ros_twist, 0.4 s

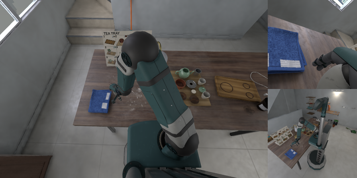R 405 310 87, 1 1 -100, 76 65 1, 96, tips 15 -12 123, 21 106 124, 4 106 125. Base. Head 0 60. Camera 7 173 848, 50 0 -87, 0 -100 0

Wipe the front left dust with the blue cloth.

twist: {linear: {x: -0.019, y: 0.099, z: -0.002}, angular: {x: 0.00, y: -0.02, z: 0.18}}
gripper: {position: 0.096}
thumb: {thumb_x: 0.000, thumb_y: 0.000, thumb_z: 0.000}
index: {index_x: 0.000, index_y: 0.000, index_z: 0.000}
middle: {middle_x: 0.000, middle_y: 0.000, middle_z: 0.000}
cmd_vel: {linear: {x: 0.000, y: 0.000}, angular: {z: 0.000}}
head: {pan: 0.00, tilt: 0.00}
